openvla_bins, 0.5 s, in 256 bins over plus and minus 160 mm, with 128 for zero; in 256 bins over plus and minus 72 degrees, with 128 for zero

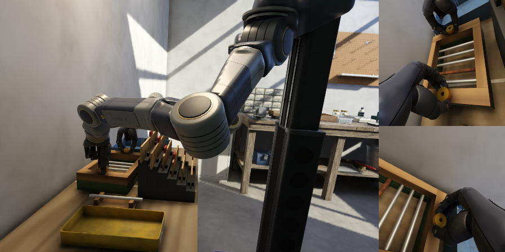R -260 98 860, -6 98 21, -96 -11 25, 22, tips 16 29 124, 24 65 125, 6 66 125, -10 40 60, -21 39 54. L -278 138 664, -6 98 20, 41 20 -89, 21, tips 14 -29 124, 24 -65 126, 6 -66 125, -9 -39 59, -21 -39 54. Base. Camera 369, 7 -98 -21

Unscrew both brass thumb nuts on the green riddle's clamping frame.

128 128 128 134 42 110 18 127 128 128 128 128 128 128 128 128 128 129 126 127 129 126 128 127 129 134 42 110 18 129 128 128 128 128 128 128 128 128 127 127 126 128 127 126 128 128 128
